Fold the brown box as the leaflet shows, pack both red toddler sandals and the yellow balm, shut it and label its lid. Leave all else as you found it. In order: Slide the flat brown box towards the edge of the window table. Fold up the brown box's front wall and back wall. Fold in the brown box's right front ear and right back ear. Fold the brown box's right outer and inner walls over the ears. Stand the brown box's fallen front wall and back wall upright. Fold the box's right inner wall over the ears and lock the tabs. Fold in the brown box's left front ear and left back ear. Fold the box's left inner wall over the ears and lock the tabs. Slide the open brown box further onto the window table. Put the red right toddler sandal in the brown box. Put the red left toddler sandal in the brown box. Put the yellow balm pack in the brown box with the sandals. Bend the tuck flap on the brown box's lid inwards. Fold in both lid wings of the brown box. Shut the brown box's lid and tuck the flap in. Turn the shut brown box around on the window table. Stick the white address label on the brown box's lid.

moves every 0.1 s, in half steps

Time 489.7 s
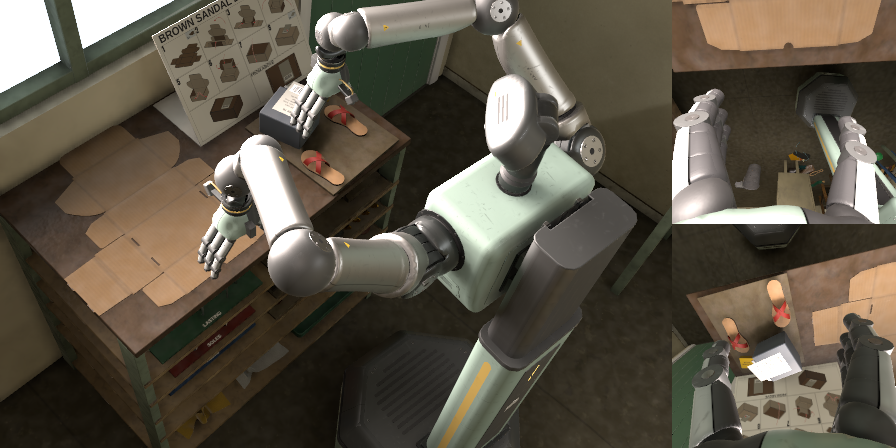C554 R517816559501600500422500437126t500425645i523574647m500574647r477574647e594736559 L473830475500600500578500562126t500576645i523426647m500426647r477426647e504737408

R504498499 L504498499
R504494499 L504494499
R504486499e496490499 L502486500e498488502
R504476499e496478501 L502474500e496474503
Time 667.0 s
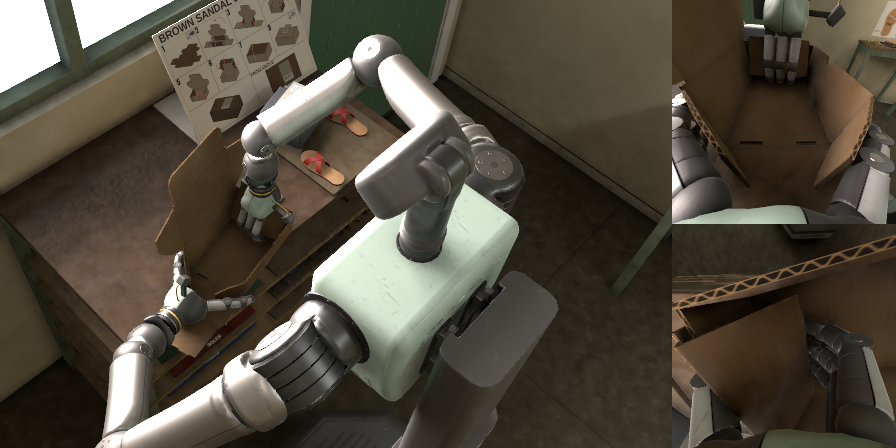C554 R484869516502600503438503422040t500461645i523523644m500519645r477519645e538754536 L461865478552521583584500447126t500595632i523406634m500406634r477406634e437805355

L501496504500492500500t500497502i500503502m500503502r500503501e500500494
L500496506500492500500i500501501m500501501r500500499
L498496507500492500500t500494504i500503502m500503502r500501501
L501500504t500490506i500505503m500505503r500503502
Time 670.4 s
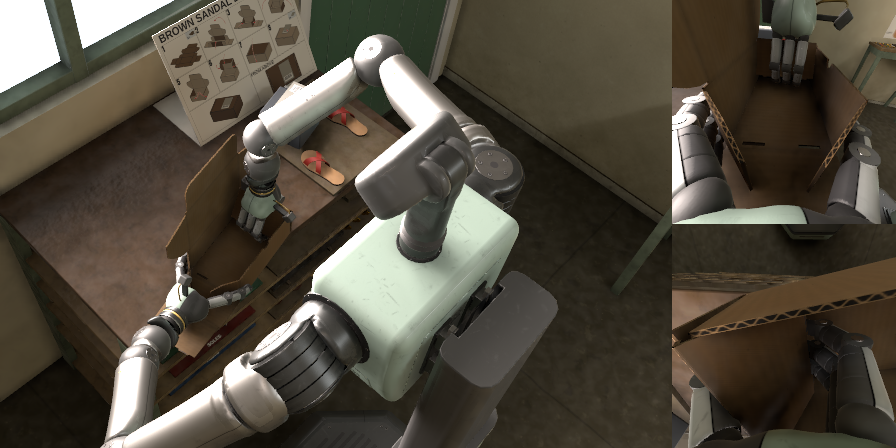C554 R484869517501600501440502420039t500460645i523521643m500517643r477518643e539754537 L460865479547521586588500452126t500578643i523421643m500422644r477422644e438805353

R504516502500496497500t500493500i500513503m500513503r500511503
R504516502501496499500t500489500i500523503m500521503r500521503
R506516500501494499500t500485500i500527503m500527504r500530503 Lt500490504i500504501
R506516500502494496500t500482499i500530501m500532501r500534500
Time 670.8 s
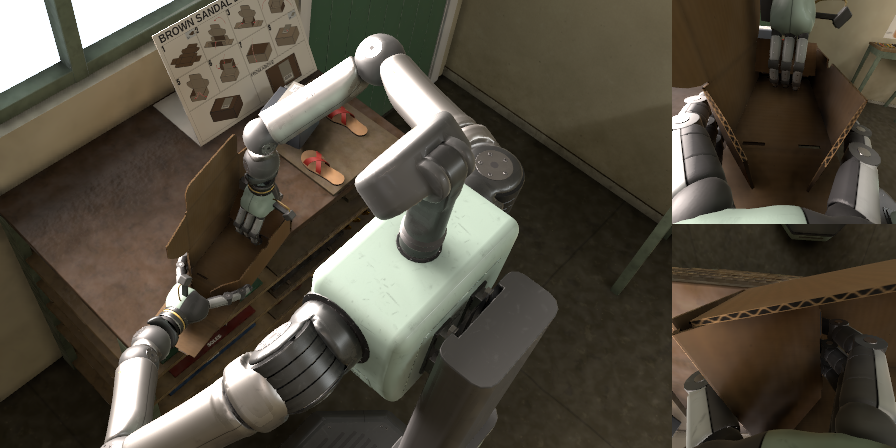C554 R483869516500600500444500417070t500449645i523542646m500536646r477538646e539753537 L460865479547521586588500452126t500578643i523422643m500422644r477423645e438805353

R506518500502494496500t500485499i500526500m500533499r500531499
R506518500503494497500t500491499i500515499r500519498
R504506499503496497500t500493499i500509499m500516498r500512499
R502492496503496497500t500491499i500504500m500509498r500507499
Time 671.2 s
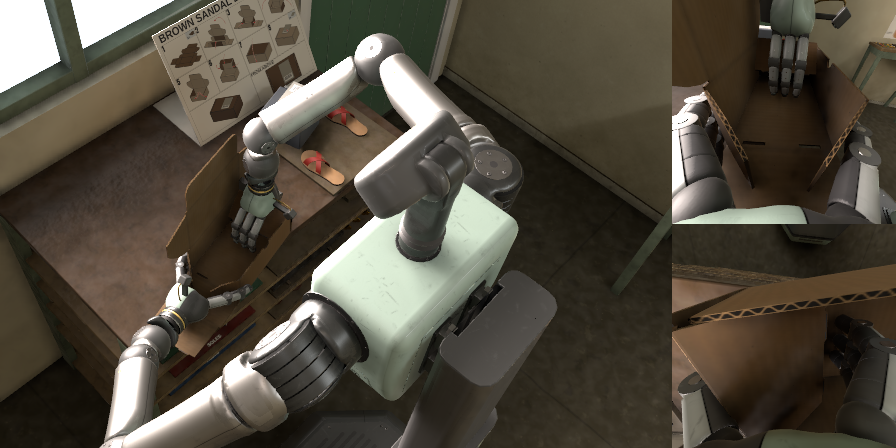C554 R483869516501600499447500415111t500437644i523564645m500565644r477564644e540754537 L460865479547521586588500452126t500579643i523423643m500422644r477423645e438805353

R498482491503494497500t500489498i500504500m500501500r500503500 Lt500487506i500505503m500506503r500516506
R496476490501494499500t500491499i500495502m500492503r500493502 Lt500486506i500506503m500507503
R495474491t500495499i500491502m500488503r500490502
R495474494499496501500t500499500i500490501r500490502 Lt500484506i500507503r500515505
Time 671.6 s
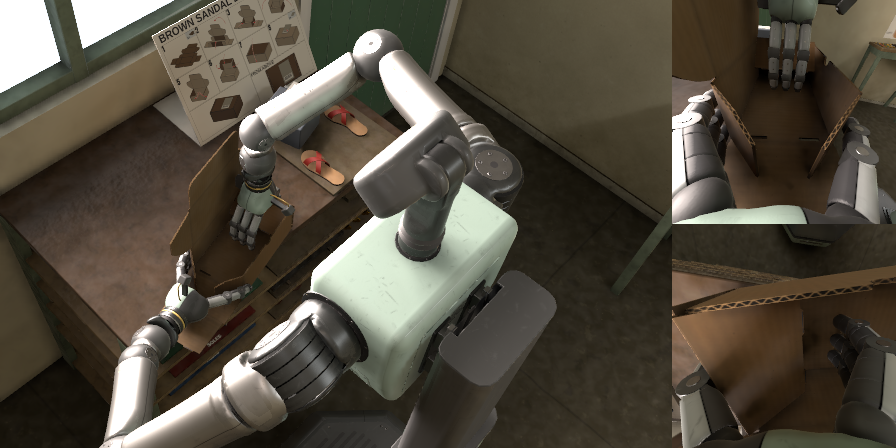C554 R481864515501600500449500414115t500427642i523560646m500560646r477560646e539751537 L460865479547521586588500452126t500578643i523425645m500425645r477426646e438805352

R500474497488496508500t500503502i500494501m500494501e522484510 Lt500483506i500507503m500506503r500516504
R504472502477500513500t500505503 Lt500485505i500503502m500509504
R505470506474500516500t500507503 Lt500488503m500506502r500504500
R508470506472500517500t500508502i500499500 Lt500489501i500501501m500506502r500501499
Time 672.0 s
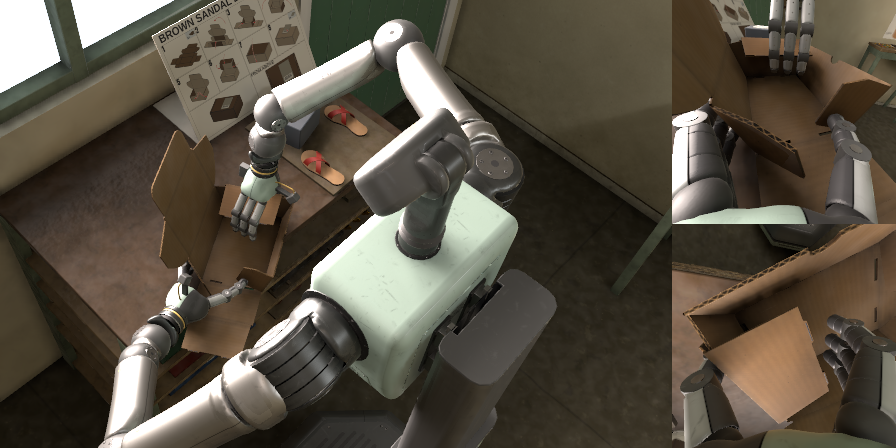C554 R481858515491598484451481415108t500431644i523556647m500556647r477556646e548748541 L460865479547521586588500452110t500562649i523429647m500434649r477440650e438805353

R505470506471500516500t500508502 L503498500t500491501i500503501m500504501r500501499
R504472504472500514500t500507501 Lt500492500i500504501m500504500r500503499
R501482501484500509500t500506501 Lt500493500i500505502m500505500r500504500
Lt500493499i500505502m500505500r500504500
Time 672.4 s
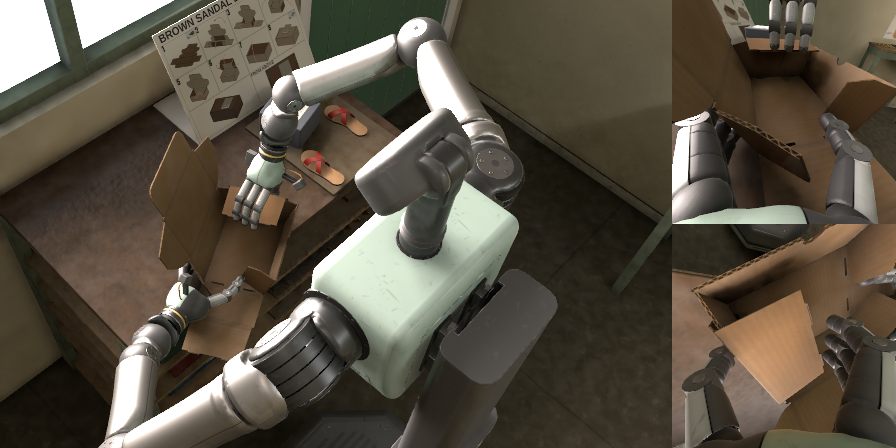C554 R482853516483594469454465419102t500436645i523555647m500556647r477556646e560749545 L460865479547521586588500452097t500554649i523432648m500438649r477443649e438805353

Lt500494499i500505502m500504500r500504500
Lt500495498i500505501m500504499r500504499
Rt500501500 Lt500496498i500505500m500504499r500504499
Lt500496498i500505499m500504499r500504499
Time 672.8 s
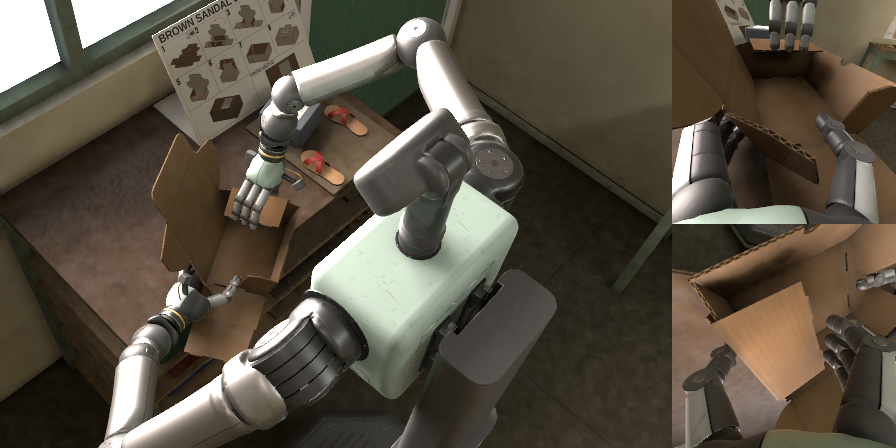C554 R481853516483593469454465419100t500438645i523555647m500556647r477556646e560749545 L460865479547521586588500452085t500547648i523438650m500444649r477448648e438805353

R504500499t500499500 Lt500495498i500505499m500504499r500505499
Lt500494498i500506499m500505499r500505499
R503500500 Lt500494498i500506499m500506499r500506499
Lt500494498i500507499m500506499r500506499
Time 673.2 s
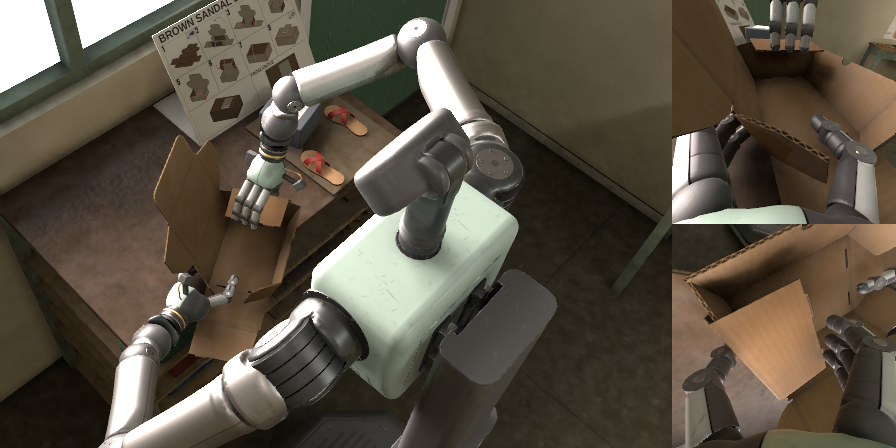C554 R482853516483593469454465419101t500437645i523555647m500556647r477556646e560749545 L460865479547521586588500452073t500541646i523444648m500450648r477453647e438805353

Rt500501499 Lt500494498i500507499m500507499r500507499
Rt500502499 Lt500493499i500507500m500507500r500507500
R501498499t500505499 Lt500488498i500513499m500512499r500512499
R500494497t500505500i500499500m500498500r500498500 Lt500487498i500513499m500512499r500512499
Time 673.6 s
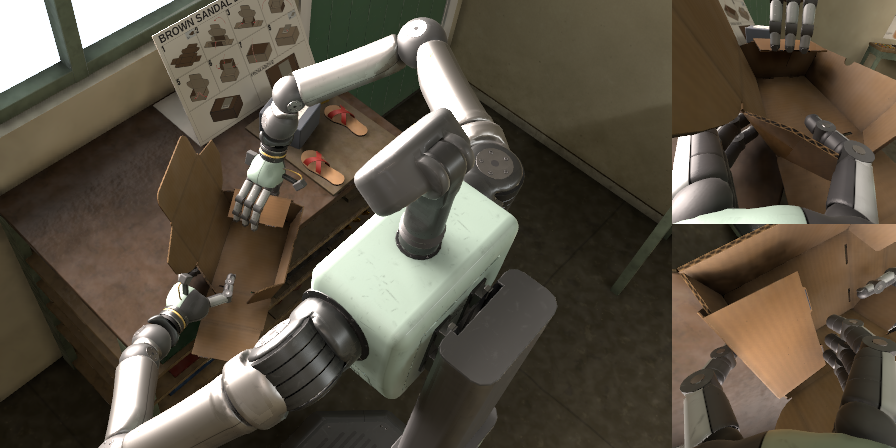C554 R482853516483593469454465419099t500439645i523555647m500556647r477556646e560749545 L460865479547521586588500452058t500534644i523452648m500458647r477462646e438805353

R497482494t500508501i500496500m500496500r500496500 Lt500488497i500514498m500512498r500512498
R496474496500498503500t500502500i500501500m500501500r500500501 Lt500488498i500512499m500512499r500512499
R497480497i500501500m500501500r500501500 Lt500489498i500511499m500511499r500511499
Rt500499500 Lt500490498i500509499m500509499r500509499
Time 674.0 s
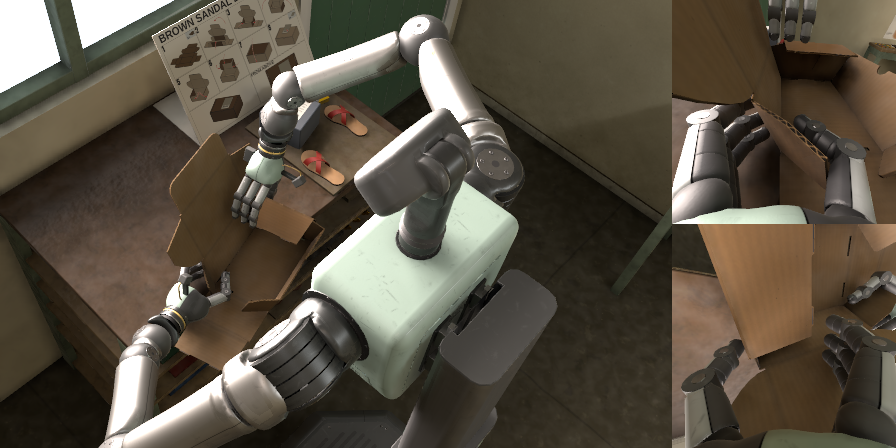C554 R481849515483593468455464418094t500443645i523555647m500555647r477555647e561747545 L460865479547521586588500452027t500519642i523468646m500474645r477478645e438805353

Lt500492498i500508499m500508499r500508499
Lt500498501i500505500m500504500r500505501
Lt500502502i500502500r500502501
Lt500502502i500502500m500501501r500501501
Lt500500501i500502500m500502500r500502500
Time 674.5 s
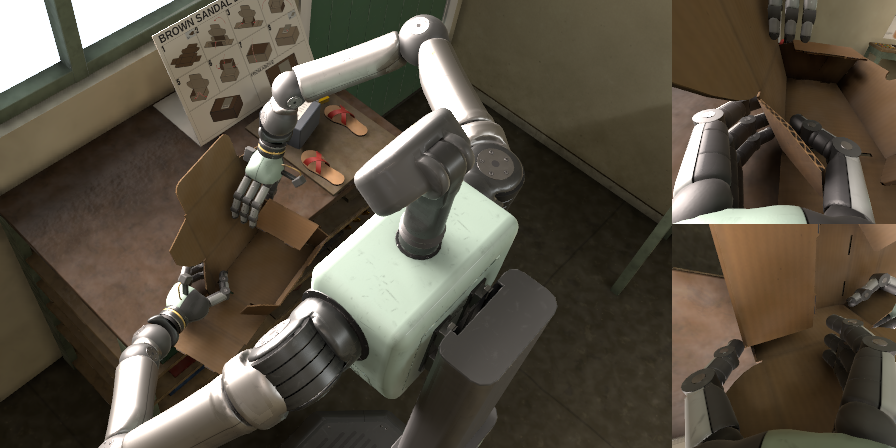C554 R481849515483593468455464418095t500442645i523555647m500555647r477555646e561747545 L460865479547521586588500452019t500516642i523473646m500479645r477483645e438805353

R504494502t500505500i500497500m500497500r500496500 L500498500i500503500m500502500
R508486509t500506500i500495500m500495500r500494500 L496498504r500502500
R511480515i500495500m500495500 L494498508t500499500m500502500r500502500
R513478518t500502500i500499500m500499500r500499500 L492498510t500498500i500502500
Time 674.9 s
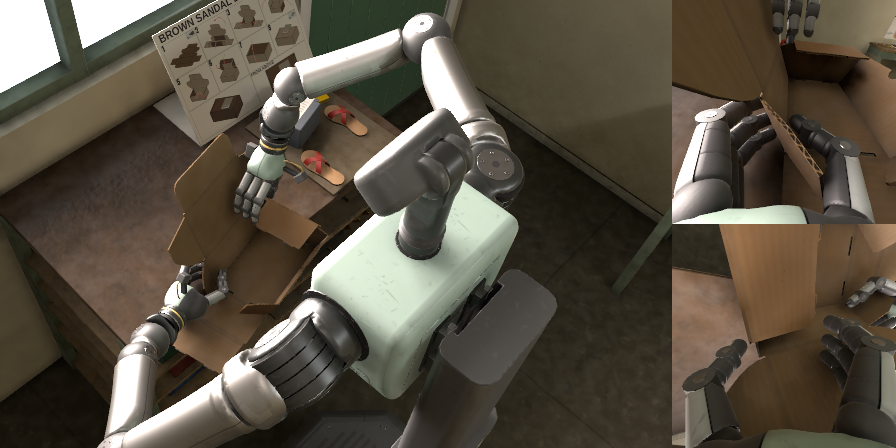C554 R481847517482593469455464418088t500446645i523552646m500552647r477552646e563746546 L459865480547521586588500452017t500516643i523476646m500481645r477485645e438805354

R509482513t500498500i500499500m500499500r500499500 L491498511
Rt500501500i500496500m500496500r500496500 L487498515i500502500m500501500r500501500
R503498500t500503500i500495500m500495500r500494500 L484498515t500497499i500503500m500502500r500502500
Rt500505500i500495500m500495500 L484498515t500495499i500503500m500503500r500503500
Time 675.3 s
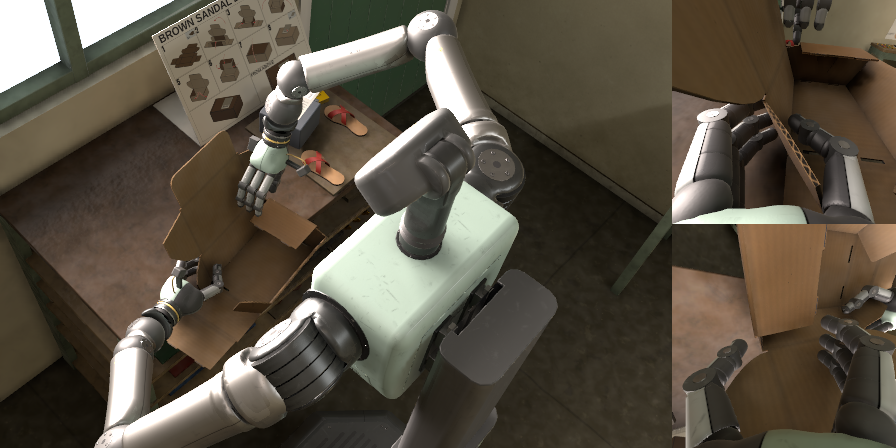C554 R483845519482593468455464418084t500447645i523548646m500548647r477548646e564745546 L456865483547521586588500452013t500514642i523478646m500482645r477487645e437806357

Rt500505500i500495500m500495500r500495500 L491498511t500494498i500504499m500504499r500504499
Ri500496500m500496500 Lt500505503i500499501m500498501r500498501
Rt500503500 Lt500503503i500502501m500501501r500501501
Rt500503500 L501498499t500502503i500498501m500501502r500501502
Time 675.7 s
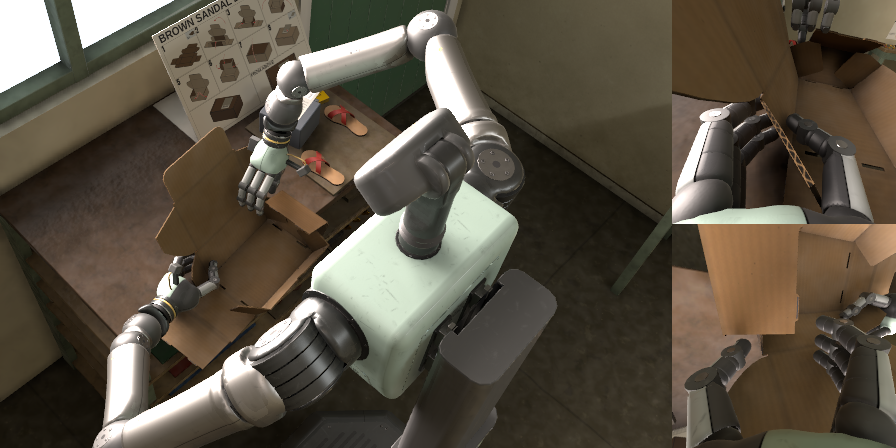C554 R483845519483593468455464418075t500451645i523544646m500544647r477543646e564745546 L455865485547521586588500452012t500513643i523479646m500484646r477488646e437806359

Rt500504500 Lt500498501m500503501r500503501
Ri500497500m500497500r500498500 Lm500504500r500504500
Rt500499500i500499500m500499500r500499500 Lt500496500i500499500m500505500r500505500
R511498512t500502500i500498500m500498500r500498500 L504498499500494500500t500496500m500505500r500505500
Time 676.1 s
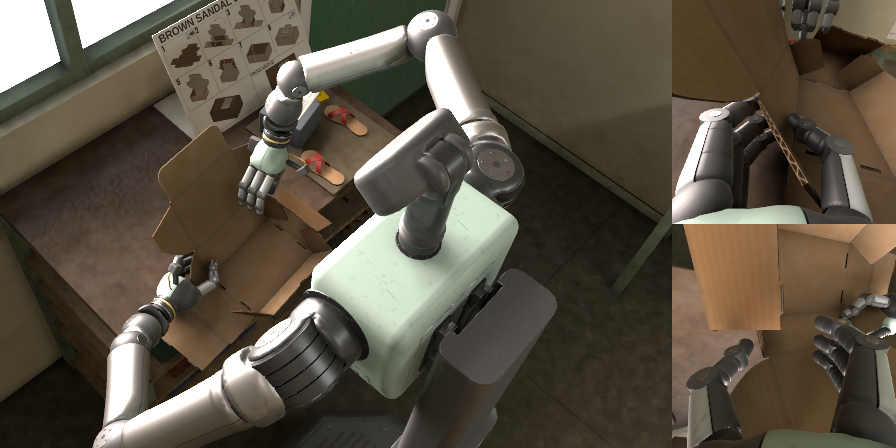C554 R483845519483593468455464418070t500454645i523542646m500542647r477542646e564745546 L455865485547521586588500452006t500511644i523478647m500487647r477492646e437806359

R523498528 L507498499500488500500m500505500r500504500
R532498538t500506500i500497500m500497500r500497500 L509498498500484500500m500505500r500503500
R534498540t500501500i500499500m500499500r500499500 L507498499501482501500t500496498i500503499m500503498r500502499
R523498528t500501500i500501500m500501500r500501500 L504498499501486501500t500491496i500506499m500505497r500504498
